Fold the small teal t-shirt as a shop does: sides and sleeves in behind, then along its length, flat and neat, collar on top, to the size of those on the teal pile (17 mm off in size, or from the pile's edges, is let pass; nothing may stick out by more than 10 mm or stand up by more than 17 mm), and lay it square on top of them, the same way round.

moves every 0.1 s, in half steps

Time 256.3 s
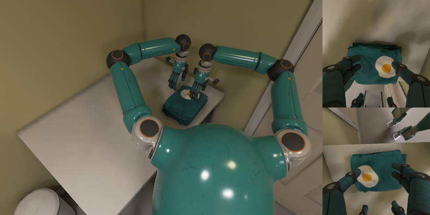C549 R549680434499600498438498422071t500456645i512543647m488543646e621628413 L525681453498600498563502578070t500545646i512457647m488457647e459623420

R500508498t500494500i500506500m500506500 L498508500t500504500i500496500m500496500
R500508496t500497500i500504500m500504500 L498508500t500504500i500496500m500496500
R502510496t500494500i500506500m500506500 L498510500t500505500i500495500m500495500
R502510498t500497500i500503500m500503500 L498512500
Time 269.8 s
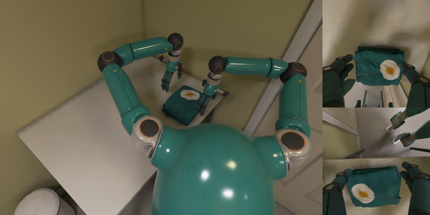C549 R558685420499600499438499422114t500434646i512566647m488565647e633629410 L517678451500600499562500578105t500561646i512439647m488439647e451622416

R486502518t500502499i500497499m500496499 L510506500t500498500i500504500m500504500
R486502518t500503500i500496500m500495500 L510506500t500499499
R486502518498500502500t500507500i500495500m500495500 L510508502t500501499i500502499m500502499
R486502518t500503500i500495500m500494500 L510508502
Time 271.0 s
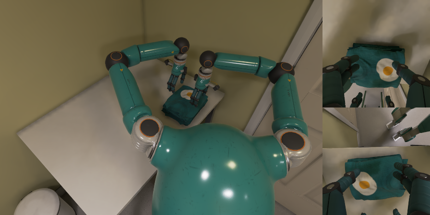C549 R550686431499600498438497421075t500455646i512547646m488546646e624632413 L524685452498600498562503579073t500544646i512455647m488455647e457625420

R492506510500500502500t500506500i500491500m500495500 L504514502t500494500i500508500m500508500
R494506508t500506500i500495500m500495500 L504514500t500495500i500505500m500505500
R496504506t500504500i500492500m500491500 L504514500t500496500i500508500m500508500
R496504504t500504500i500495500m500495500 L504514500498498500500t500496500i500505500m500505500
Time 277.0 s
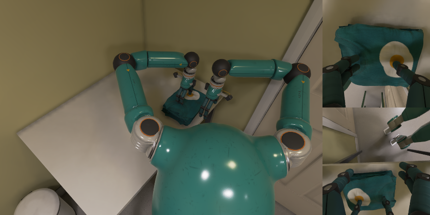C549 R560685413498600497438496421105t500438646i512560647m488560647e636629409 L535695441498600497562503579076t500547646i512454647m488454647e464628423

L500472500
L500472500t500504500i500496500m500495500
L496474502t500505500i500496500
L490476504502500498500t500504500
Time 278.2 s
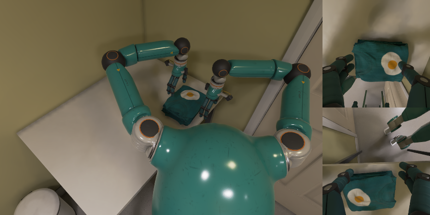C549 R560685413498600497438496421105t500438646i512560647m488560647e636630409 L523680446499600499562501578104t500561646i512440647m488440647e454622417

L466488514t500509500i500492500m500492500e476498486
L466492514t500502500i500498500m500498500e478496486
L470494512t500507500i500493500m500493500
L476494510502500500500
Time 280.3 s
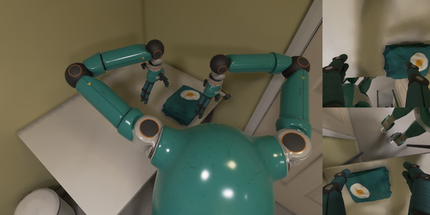C549 R555673406499600499428499431123t500430645i512569647m488569647e630621409 L495669422500600500573500569126t500574646i512427647m488427647e427619392

R490478486500508498500 L463484448500508500500
R490480486500506500500t500497500i500503500m500503500e488476494 L465486450500506500500i500499500m500499500
R490482486500506500500t500499500e488476494 L470488454498506502500
R492482488500508500500t500498500i500502500m500502500e490484496 L472488458498506502500
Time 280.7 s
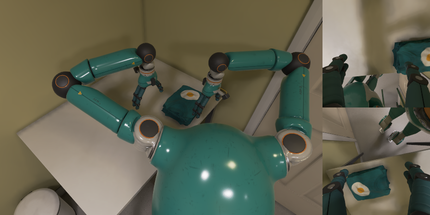C549 R553669403500600500424500435126t500426645i512573647m488573647e628616408 L488666413500600501576499565126t500575646i512426647m488426647e420620381

R494484492500506500500t500499500 L476490466498506500500
R494488492500504498500 L480492472498504500500
L490494482500502500500
L496498494
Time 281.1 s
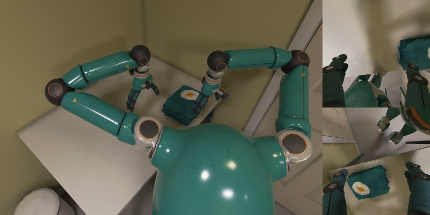C549 R551666401500600500422500438126t500425645i512574647m488574646e626614407 L483664405500600500578500562126t500575646i512426647m488426647e417621374

hold
hold
hold
hold
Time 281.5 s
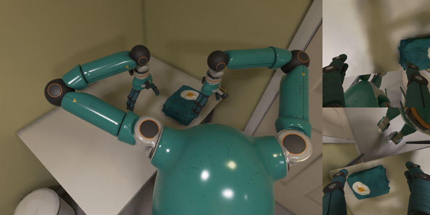C549 R551666401500600500422500438126t500425645i512574647m488574646e626614407 L483664405500600500578500562126t500575646i512426647m488426647e417621373

hold
hold
hold
hold
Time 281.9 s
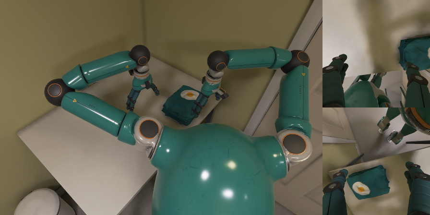C549 R551666401500600500422500438126t500425645i512574647m488574646e626614407 L483664405500600500578500562126t500575646i512426647m488426647e417621373

hold
hold
hold
hold
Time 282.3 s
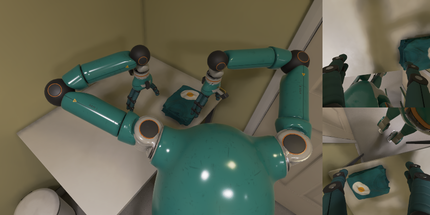C549 R551666401500600500422500438126t500425645i512574647m488574646e626614407 L483664405500600500578500562126t500575646i512426647m488426647e417621373

done
